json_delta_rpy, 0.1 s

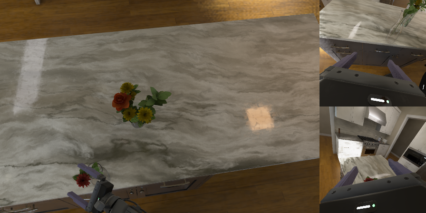R 547 -34 1415, 96 6 -27, 19 -84 51, 108. L 495 271 1127, 44 -59 -68, -80 -60 0, 110. Camera 236 -34 2523, 20 -36 -91, -81 -59 5

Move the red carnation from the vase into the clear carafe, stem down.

{"right": {"position": {"x": -1.7, "y": 1.2, "z": 3.7}}}
